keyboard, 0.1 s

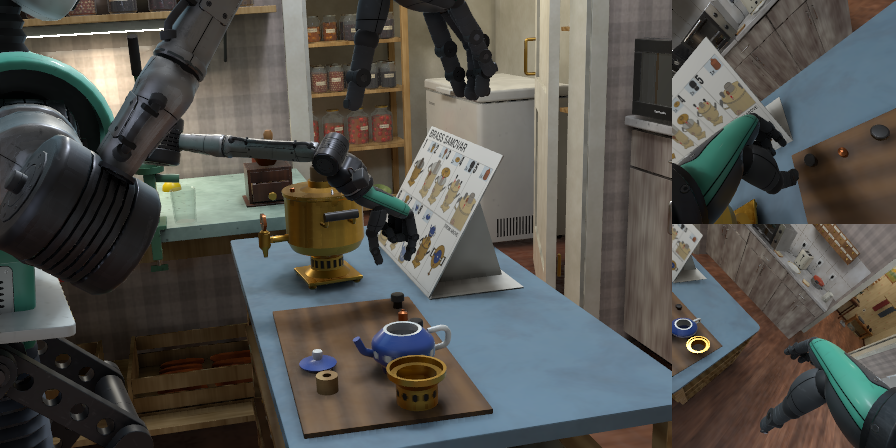R 65 79 752, 0 100 0, 91 -1 42, 96, tips 15 -12 123, 21 106 124, 4 106 125, -13 107 122, -28 104 102. L 80 442 1402, -1 100 0, -96 -1 -30, 25, tips 15 -19 125, 15 -74 125, 6 -44 74, -10 -41 66, -21 -39 60. Base. Camera 546, -1 26 97, 100 5 0

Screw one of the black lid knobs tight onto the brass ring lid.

L> f2 e1
